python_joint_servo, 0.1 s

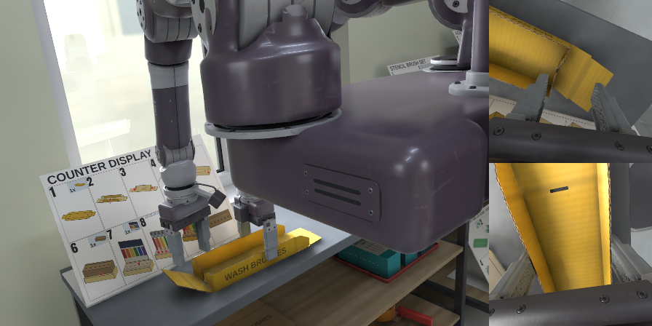R joints -17 80 19 63 0 18 -71, 475 -65 35, 1 0 -100, -100 4 -1, 94. L joints -12 66 26 70 0 18 23, 476 105 88, 0 0 -100, -20 98 0, 60. Torso joints 846. Base. Camera -239 431 502, 79 -54 -29, -59 -80 -11
right.servo_j([-0.292, 1.389, 0.331, 1.093, -0.003, 0.316, -1.237])
right.gripper.move(0.094)
left.servo_j([-0.201, 1.153, 0.450, 1.216, -0.002, 0.318, 0.404])
left.gripper.move(0.060)
torso.move(0.846)
base.move(0.000, 0.000, 0.000)

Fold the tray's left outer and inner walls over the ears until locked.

left.servo_j([-0.204, 1.148, 0.455, 1.221, 0.001, 0.314, 0.185])
